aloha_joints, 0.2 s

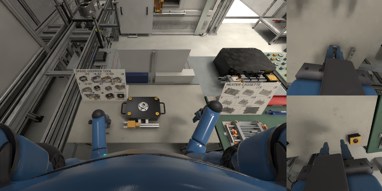R joints 33 -2 109 0 -108 -33, 366 -400 132, 0 0 -100, 0 -100 0, 40. L joints 15 -9 96 0 -87 -105, 366 290 17, 0 0 -100, -100 0 0, 12. Torso joints 845. Base. Head 0 58. Camera 99 0 906, 53 0 -85, 0 -100 0
[0.255, -0.154, 1.668, 0.001, -1.519, -1.824, 0.12, 0.569, -0.029, 1.904, -0.004, -1.877, -0.569, 0.42, 0.845, 0.000, 0.000, 0.000, -0.002, 1.012]

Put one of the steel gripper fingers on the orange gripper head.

[0.241, -0.167, 1.773, 0.001, -1.610, -1.810, 0.00, 0.570, -0.030, 1.904, -0.004, -1.876, -0.570, 0.42, 0.845, 0.000, 0.000, 0.000, 0.000, 1.013]
